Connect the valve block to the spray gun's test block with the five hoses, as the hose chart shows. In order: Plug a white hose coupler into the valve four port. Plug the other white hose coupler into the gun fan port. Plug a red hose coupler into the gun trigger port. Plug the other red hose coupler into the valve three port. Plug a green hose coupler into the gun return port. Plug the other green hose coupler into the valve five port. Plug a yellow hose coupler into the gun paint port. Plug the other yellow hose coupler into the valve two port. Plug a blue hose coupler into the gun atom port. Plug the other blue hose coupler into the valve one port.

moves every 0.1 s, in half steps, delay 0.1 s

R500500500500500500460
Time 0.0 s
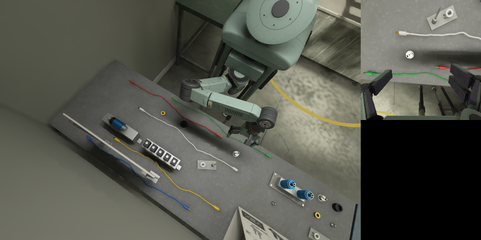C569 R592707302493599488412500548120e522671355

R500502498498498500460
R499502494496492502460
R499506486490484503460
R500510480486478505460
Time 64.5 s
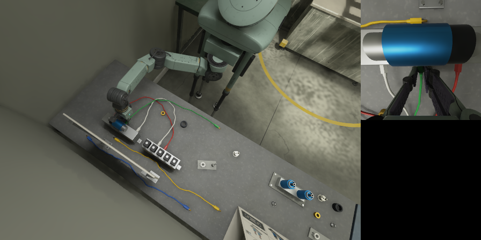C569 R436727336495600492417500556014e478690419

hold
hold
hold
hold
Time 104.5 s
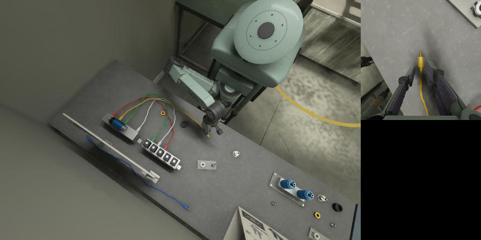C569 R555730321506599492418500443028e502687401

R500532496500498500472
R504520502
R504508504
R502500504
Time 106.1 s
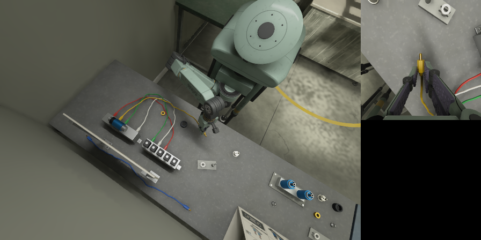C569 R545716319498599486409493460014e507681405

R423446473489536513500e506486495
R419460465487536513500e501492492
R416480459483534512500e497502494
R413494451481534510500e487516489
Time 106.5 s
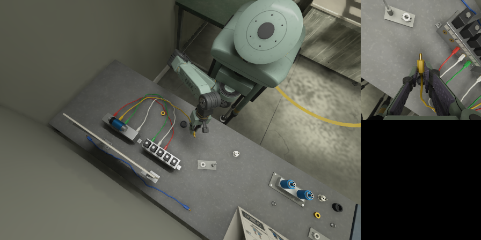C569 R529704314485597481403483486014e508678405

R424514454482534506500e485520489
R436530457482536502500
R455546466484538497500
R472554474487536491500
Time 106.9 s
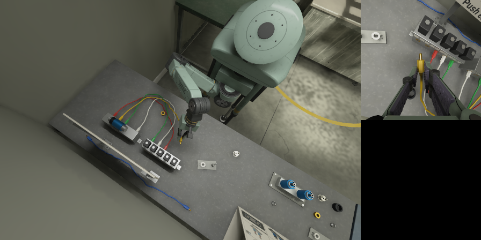C569 R513705305476594474403479513014e505681402

R486560481489534485500
R495564486488532483500
R499566490488532483500
R501560492489528485500
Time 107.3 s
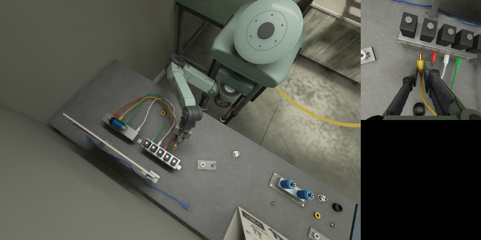C569 R508718301478593472409490539014e504685403

R501554494493522489500
R500540498495516494500
R500522500
hold
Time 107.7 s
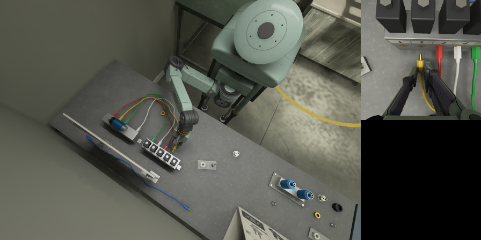C569 R509729299481593470416500554014e503690405

hold
hold
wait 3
R498498498504502498500
R498496496508502495500
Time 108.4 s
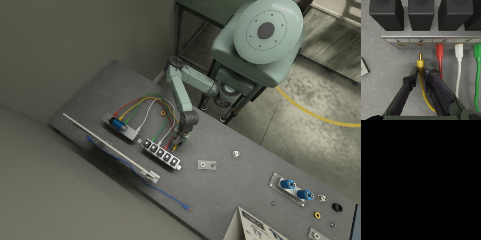C569 R509730300481593470416500555014e503690405

R497496492513502493500
R495494490517502488500
R493492489521502486500
R493492489521502486500
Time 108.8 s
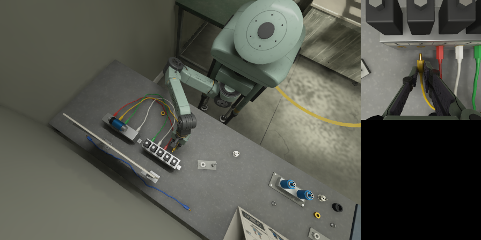C569 R508729298486597478417500556014e502687399

R493494487519502488500
R491496487513502493500
R491498487508502495500
R491500487
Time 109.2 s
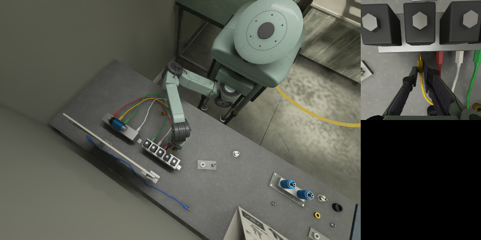C569 R506727296494599492418500557014e501684389

R493500491
hold
hold
R493500491
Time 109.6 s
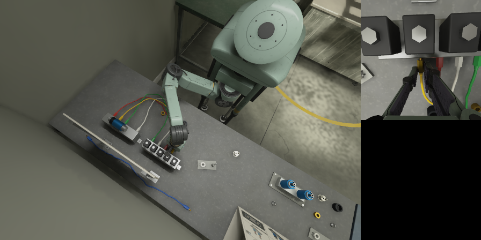C569 R505727294495600494418500558014e500684386

R491500485
R488500481
R488500481
R486500481
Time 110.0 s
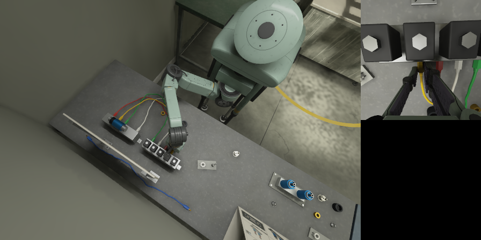C569 R504727293496600495418500558014e500684385

R488500483
R495500492
R498500498
R500500502
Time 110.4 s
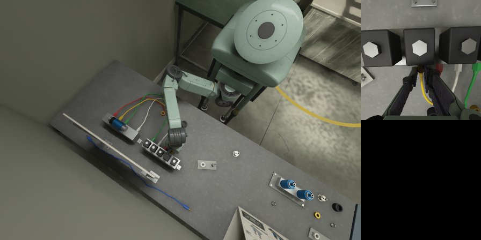C569 R503727292496600494418500558014e500684383

R502498504
hold
hold
R500500500
hold
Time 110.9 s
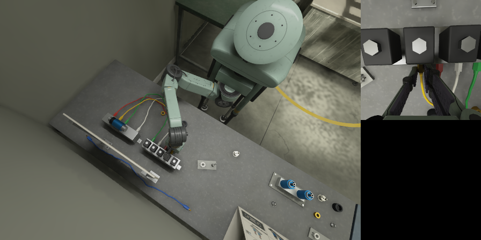C569 R504728292495600493418500558014e500684385

hold
hold
R500500502500500500513
hold
hold
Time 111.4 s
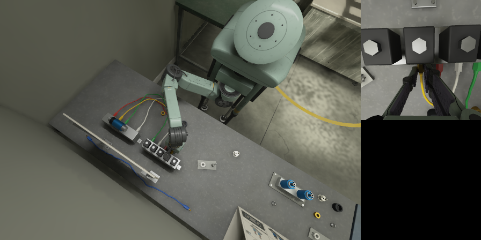C569 R504728292495600493418500558014e500684385

hold
hold
hold
R502492502
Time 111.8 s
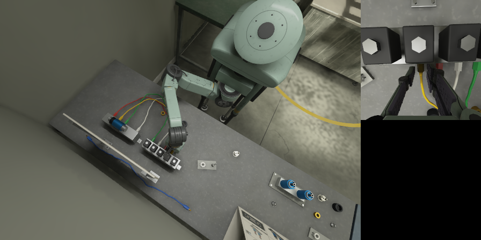C569 R504728292495600493418500558028e500684385

R505478506
R511462509498496504500
R525454510495488510500
R537454507491478517500
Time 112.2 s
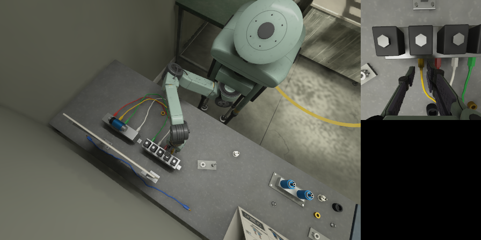C569 R505722293493599492417499556028e501682386

R542468502490472519500
R544482498488470519500
R544490496488468519500
R542492494489468517500
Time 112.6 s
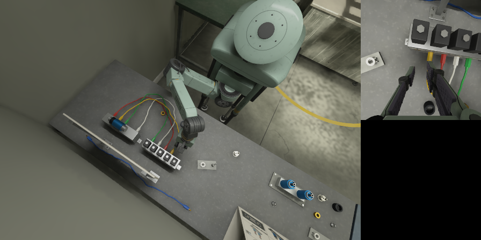C569 R514716294482596481408490539028e503679390

R543492490491464515500
R543494488495464512500
R543496484497462512500
R541496482499462512500
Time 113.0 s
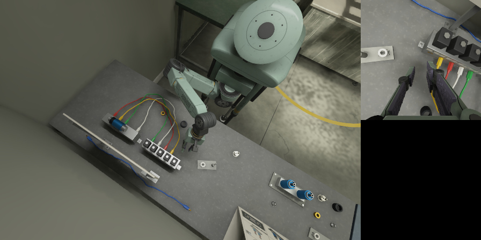C569 R523714292477593471403481515028e503680391

R538498479501462510500
R538500475503462508500
R533502467505460508500
R524504456506460505500
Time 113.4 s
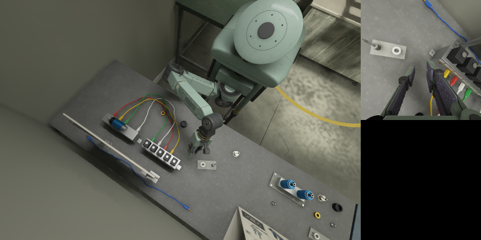C569 R531714287479592466404474488028e502681386

R517506440508462501500
R506510425510462499500
R492514410512464497500
R481516401514466495500
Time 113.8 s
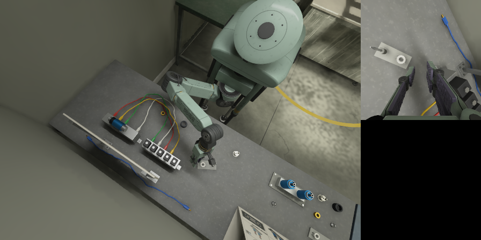C569 R534716273488594467412475459028e500682372

R475516394513470493500
R468518390513472493500
R464518391515476493500
R463518395516476495500
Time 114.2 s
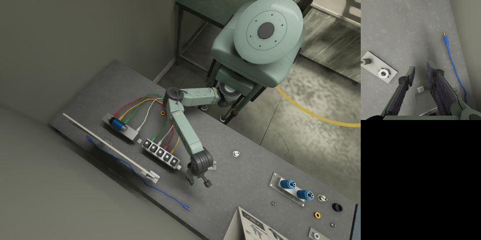C569 R528719251500597477422486439028e502686351

R461516393516476495500
R463520399516476497500
R470528410512476499500
R478532432508476499500
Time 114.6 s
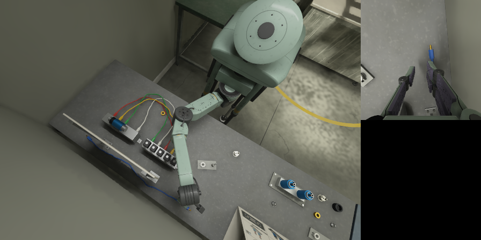C569 R521723230508599490434498425028e514689325

R488532459504480502500
R494526482500486502500
hold
hold
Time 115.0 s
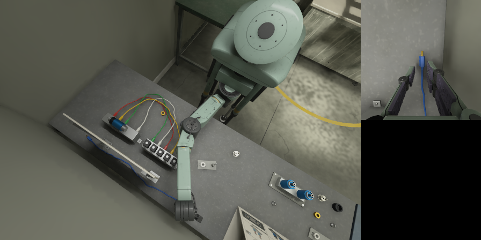C569 R519729222509599494445500417028e524693312

hold
hold
R500500500
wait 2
R503514494
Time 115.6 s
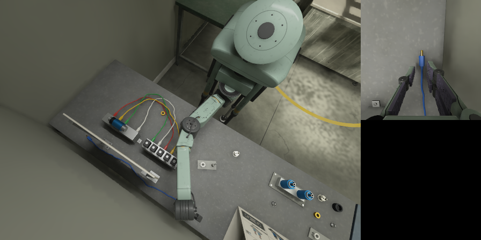C569 R518729222509599494445500417028e523693312

R505530492
R505538492
R502534496
R500520500500498500500
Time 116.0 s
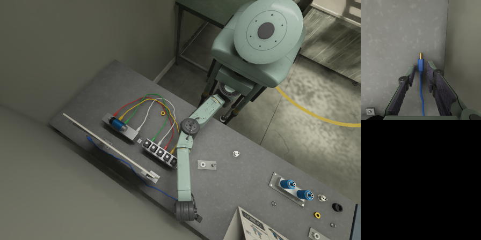C569 R519735221509599494445500417028e523695312

hold
hold
R500500500500500500473
hold
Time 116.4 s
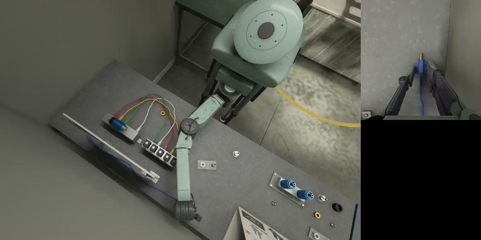C569 R519737221509599494445500416028e522697312

hold
hold
hold
hold
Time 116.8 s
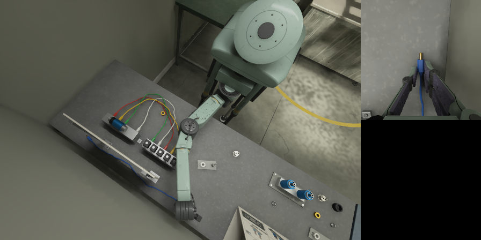C569 R519737221509599494445500416015e522697312

hold
hold
hold
hold
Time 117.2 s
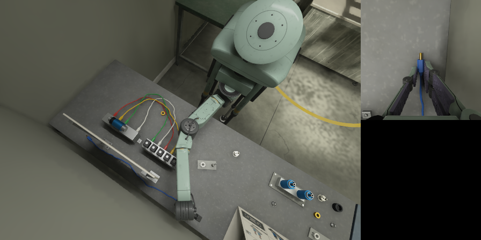C569 R519737221509599494445500416015e522697312

R502482500
R502462498498502500500
R505434494490502501500
R509414489482504500500
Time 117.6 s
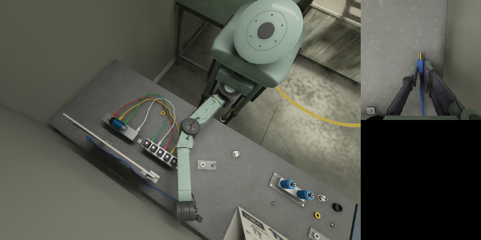C569 R520731220509599493445499417015e523695312

R515400485474506500500
R518394480468506501500
R520390480466506501500
R520388480466506501500
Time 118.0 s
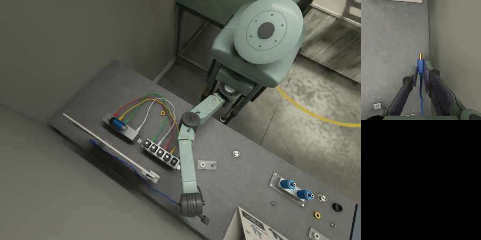C569 R523710217507596473442482421014e522686316

R518388478466504501500
R520386478464502503500e499476516
R520388480464502503500e499484510
R521388482466502503500e504488504
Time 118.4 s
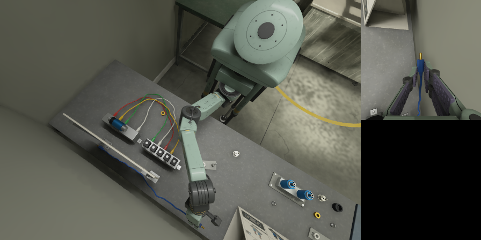C569 R527686213505586450440462429014e522679321

R521386482466502501500e508486499
R525386482466502501500e512488495
R525388484468500499500e515486493
R527390488470500499500e520480496
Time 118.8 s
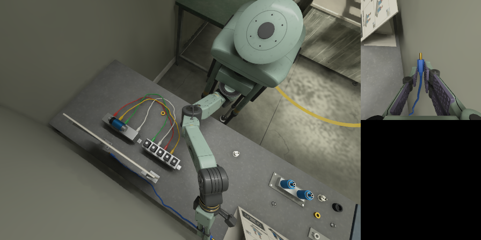C569 R532662209503572431440446441014e524676321

R527388490468500497500e520482494
R531390491467498495500e519486492
R531388491467498491500e522482494
R536386495467498491500e522478496
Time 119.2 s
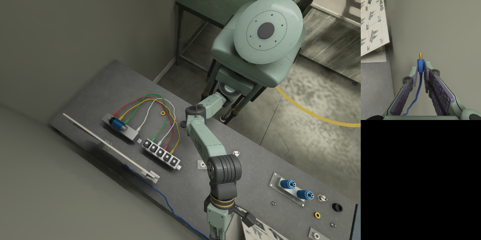C569 R538639207507555417438437453014e528672320

R536388501467498489500e521486490
R538388503467498485500e521488492
R535394511468498483500e512486501
R536394527470498481500e503486510
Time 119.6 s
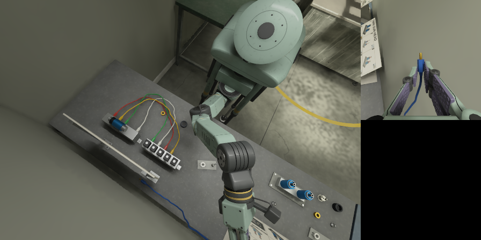C569 R546616207512534407432434467014e534668318

R530402548474496478500
R526408564476496474500
R515426579483496471500
R510438593489496469500
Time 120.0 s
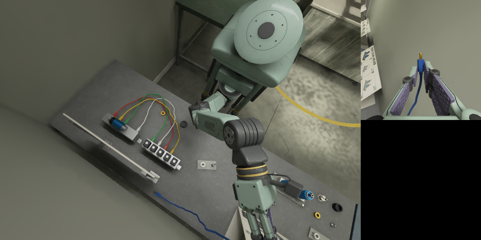C569 R552595218518514403422441477014e533665321

R503454602495496468500
R499466606501496468500e465506537
R495480603505496469500
R494488593508494473500
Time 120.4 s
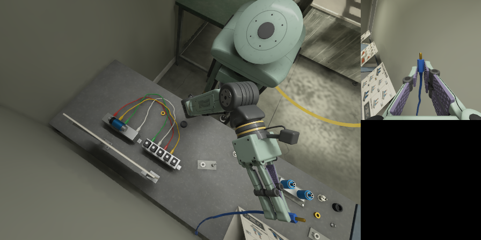C569 R552586240523506403411460477014e525666330

R494494571506496481500
R494496549507496487500
R498500522505498494500
R499500508
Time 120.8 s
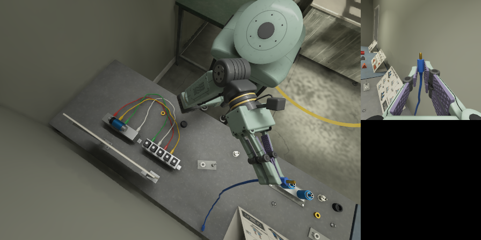C569 R551585254526507404408473473014e520667336

R500500500500500500500
hold
hold
hold
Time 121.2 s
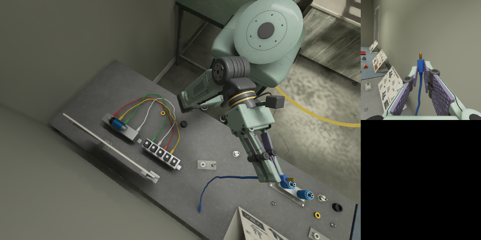C569 R551584254526507404408473473014e520666336

hold
hold
hold
hold
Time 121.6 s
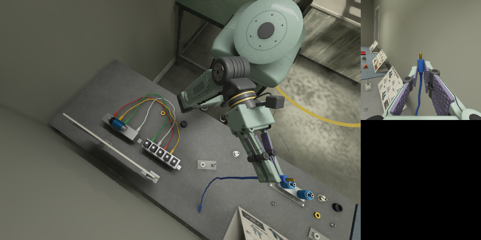C569 R551585254526507404408473473014e520666336

hold
hold
hold
hold
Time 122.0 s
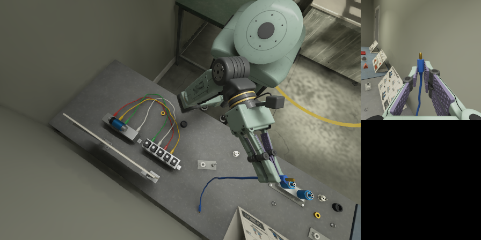C569 R551585254526507404408473473014e520666336

hold
hold
R490490499495500494500
R478476500491500489500
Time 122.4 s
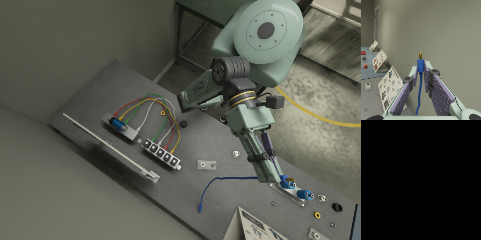C569 R551584254526507404408473473014e520666336

R462458499486500483500
R452444500482500477500
R446436499478500474500
R442432499476502474500
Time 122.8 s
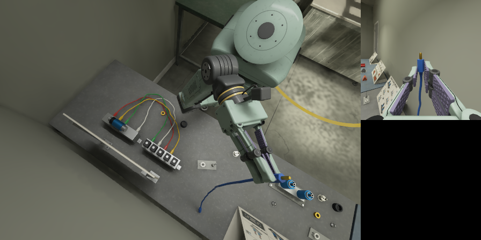C569 R543575254527493404405483475014e520666336

R440432505476504474500e505498494
R443434519476508474500e502498500
R458450552480512480500e484504519
R475468584487514489500e469508539
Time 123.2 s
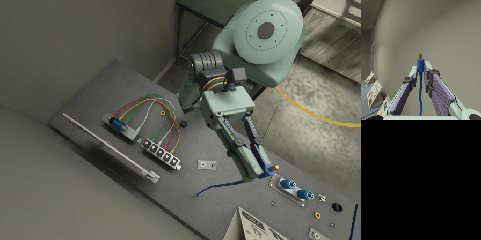C569 R531562256520473406402497480014e521666335

R491484607494512495500e464508551
R502496610500510498500e469504557
R512500609502510500500e475500558
R519500603e483496554
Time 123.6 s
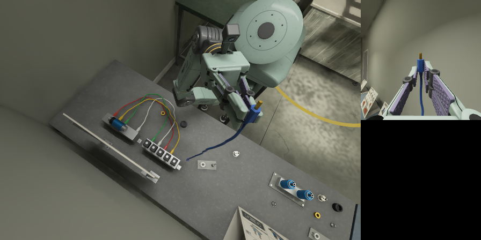C569 R529559278511469406401501489014e514667346

R531502598e488494547
R542502591e494492541
R555502582502496502500e501490530
R564502569502490502500
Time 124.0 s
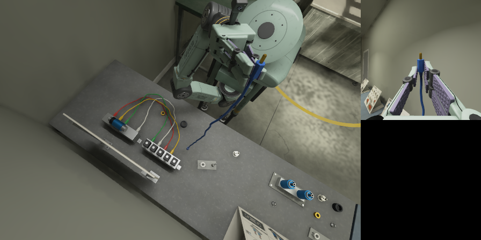C569 R537559299509469405400500490014e511666356

R570502562502486500500
R567506556504488502500
R547522554511496509500
R520538550515506515500e503490532
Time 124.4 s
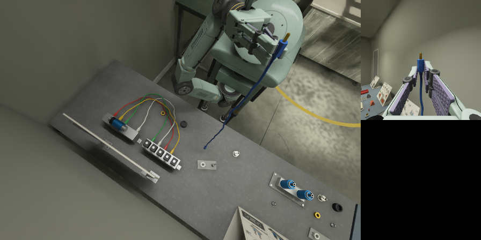C569 R551560312517472406402499482014e512664360

R490548541520516518500e499494538
R468552527524522520500e498494544
R458552522526526520500e498494548
R458552522526526518500e502494546
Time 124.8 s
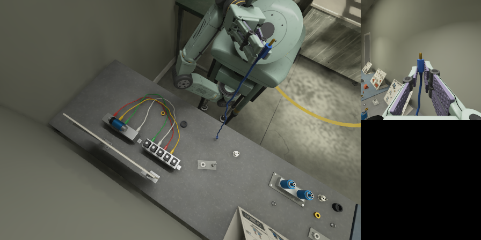C569 R548570319508488401401488494014e512663368

R462548519523526516500e504496546
R465542517521524514500e505496554
R473532512517518511500e504496550
R481522510513512507500e503498540
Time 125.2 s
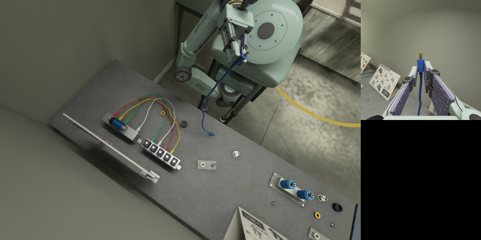C569 R540580323490503401403477509014e512662378

R490510505
R496504502502502500500
R500500500
hold
